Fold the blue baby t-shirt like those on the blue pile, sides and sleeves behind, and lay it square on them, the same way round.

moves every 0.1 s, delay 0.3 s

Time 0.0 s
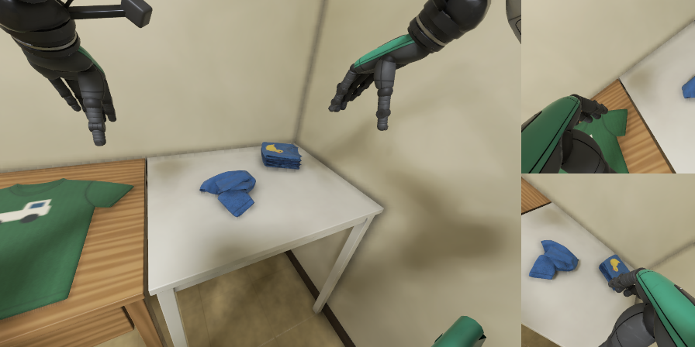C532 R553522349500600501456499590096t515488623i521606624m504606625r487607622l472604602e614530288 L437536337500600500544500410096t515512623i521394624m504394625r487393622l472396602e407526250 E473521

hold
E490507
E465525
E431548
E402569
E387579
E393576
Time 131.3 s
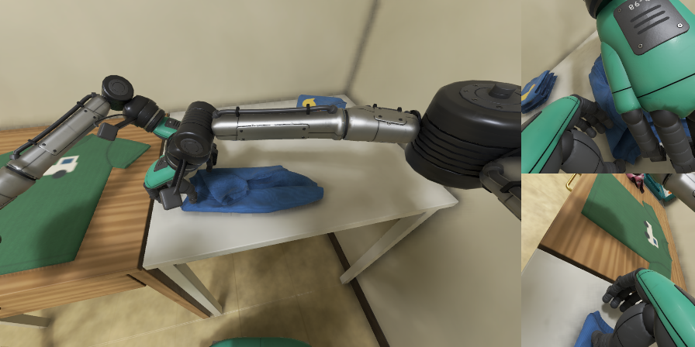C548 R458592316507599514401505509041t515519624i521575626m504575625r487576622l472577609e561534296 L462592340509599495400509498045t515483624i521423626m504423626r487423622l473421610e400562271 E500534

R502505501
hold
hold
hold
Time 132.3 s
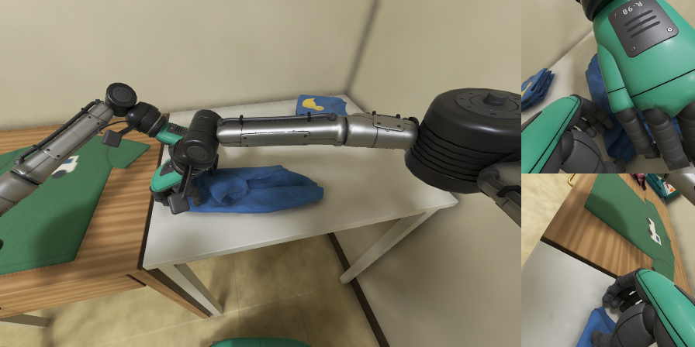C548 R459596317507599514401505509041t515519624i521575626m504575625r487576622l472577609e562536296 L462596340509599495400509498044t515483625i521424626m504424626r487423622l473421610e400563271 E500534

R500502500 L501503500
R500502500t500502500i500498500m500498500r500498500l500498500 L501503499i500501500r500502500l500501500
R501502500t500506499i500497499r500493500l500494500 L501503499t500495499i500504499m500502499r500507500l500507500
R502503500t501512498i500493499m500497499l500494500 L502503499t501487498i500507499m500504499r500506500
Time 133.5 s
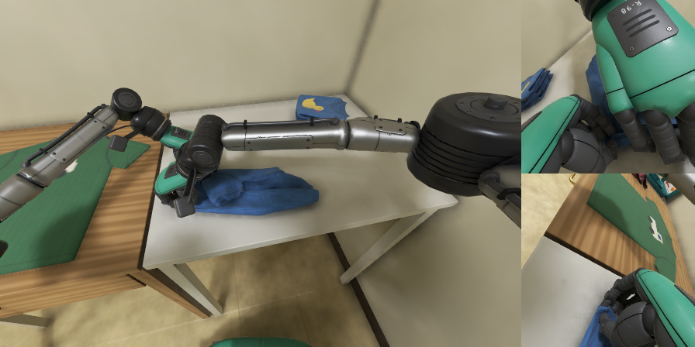C548 R460598317506599514401505509003t516544619i521561623m504564624r487564622l472566609e563537296 L464598340509599495400509498006t517458620i521440623m504434624r487435622l473433610e401564271 E500534

R503502500t501506498i499493498m500497499r500497500l500497500 L502503499i499504500r500503500
R503503500t501507498i499492498m500497499 L502504500t500494498i499505499m501504499r500502500l500502500
R504503500t501508498r500498500l500498500 L502504500t500491496i499507498m501505499r500502500l500502500
Ri500492498m500497500r500498500 L502503500i500507498r500502500l500502500
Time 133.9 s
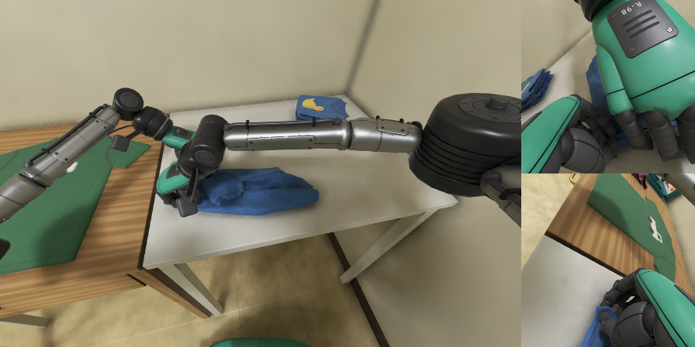C548 R461598317506599514401505509001t516544619i521559624m504560624r487560622l472562609e564538296 L465598340510599495400509498004t517458621i521441624m504437624r487440622l472438610e401564271 E500534

R504503501t501509497i500490497m500497500r500498500l500498500 L502503500t501490496i500507498m500504500
Rm500496499r500498500 L503503500i500508498
R504503500t501509496r500498500l500498500 Lt501489496m500503499r500501500l500501500
R504503500i499489497m500496499 L503503500i500509498m500503500r500502500l500502500
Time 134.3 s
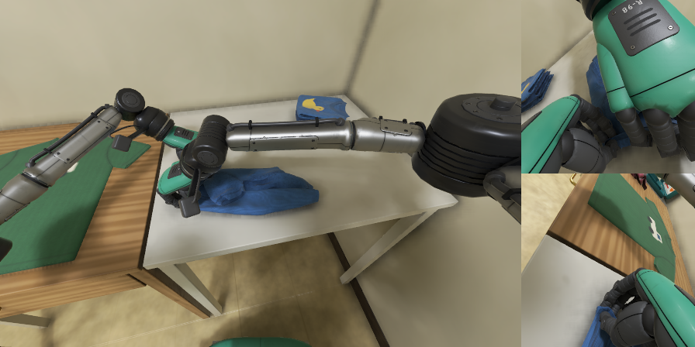C548 R462598317506599514400505509000t516545620i521560624m504559624r487558622l472560609e565538296 L466598340509599495400509498002t517458621i521442624m505440623r487442622l472440610e402564272 E500534

R504502500t501510496 L503503500t500488496i500509497m500503500
R504502501r500499500l501499500 L503503500t500487495m500503500r500502500l500502500
R503503501i500488496m501496499r500498500l501498500 L503503500i499509497m500503500r500502500
Rt501511496 L503503500i499510496m500503499l500502500
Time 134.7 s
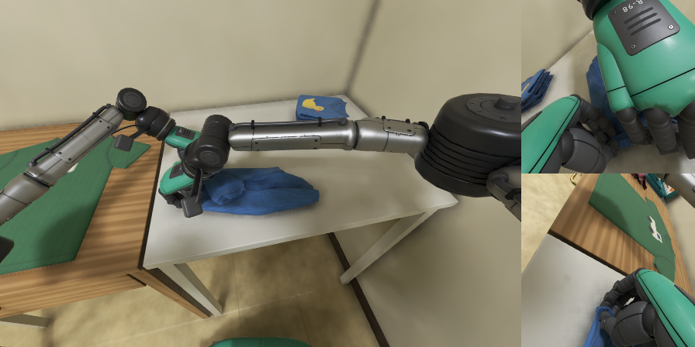C548 R463597317506599514400505509000t516545621i520559625m504557624r487556622l472558609e566537296 L467598340509599495400509498000t517458621i521443625m504443623r487444622l472442610e402564272 E500534

hold
Rt501512495m500496498 Lt500486494m500503499r500501500
R501502500i499487496m500495498r500499500l500499500
hold
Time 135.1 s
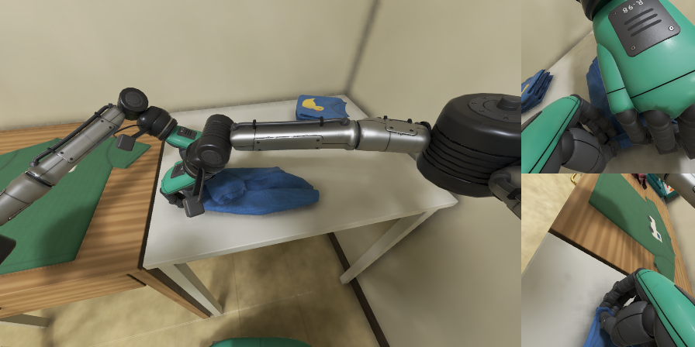C548 R463597317506599514401505509000t516545621i521559625m504557624r487554622l473556609e566537296 L467598340509599495400509498000t517458621i521442625m504445623r487446622l472444610e402564272 E500534

R501503500
Rt501513494m500495498
Ri500487495r500499500l500499500
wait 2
R501498500 L501498500
R501494499 L501493500
R501490500 L501490500
R500488500t501510496i499489496 L500488500i499511496
R500488499t500503500i499492498m500499500 L500488500t501486495l500501500
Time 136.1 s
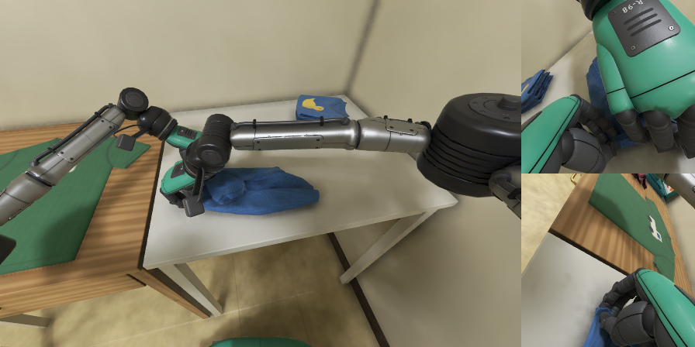C548 R463597317507599514401505509000t516545621i522558625m504556624r487552622l473554609e566537295 L467597340509599495400509498000t517458621i521442625m504445623r487446622l472444610e403564272 E500534

R499489499t500501500i499493498 L500488500
R500489500t500502500 L501489500r500501500
R500489500t501504499i499493498m500498500r500499500l500499500 L500489500t501486494i500512496m500503499
R500493499 L500493500i500513496l500501500
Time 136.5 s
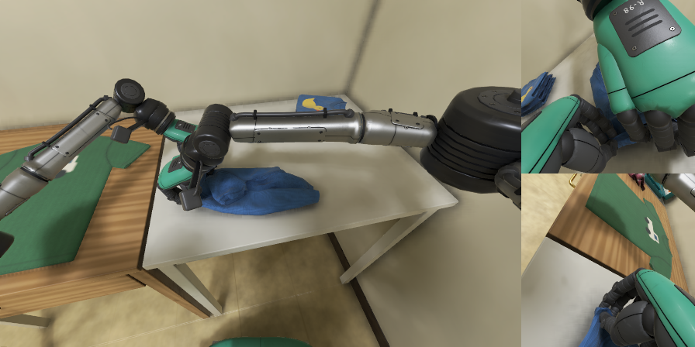C548 R464592317507599514401505509000t516544622i521558626m504555624r487552622l473554609e567535295 L467592340509599495400509498000t516457622i521442625m504445623r487446622l472445610e402562273 E500534

L500497500t501486494i499513496r500501500
Rr500499500l500499500 Lt501485494
R500500500i500493498 Li499513495m500503499r500501500
Rt501505498m500498499 Lr500501500l500501500
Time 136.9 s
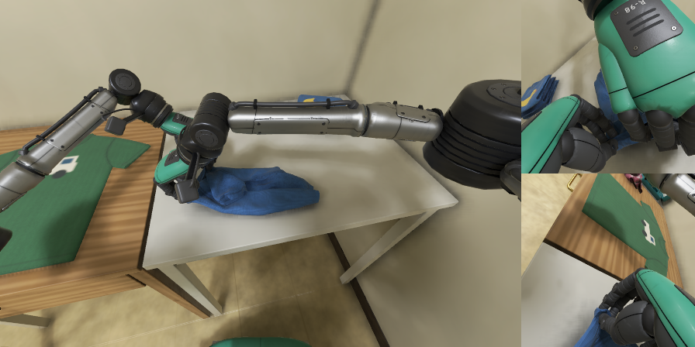C548 R463589317507599514401505509000t515543623i521557626m504555625r487551622l473553609e567534295 L467589340509599495400509498000t517457622i521442625m504446623r487448622l472446610e402562274 E500534

Lt501484493i499514495
R500493500t501506498 L500494500r500501500
R500482500 L500483500
R501473500e500486500 L499474500m501503500
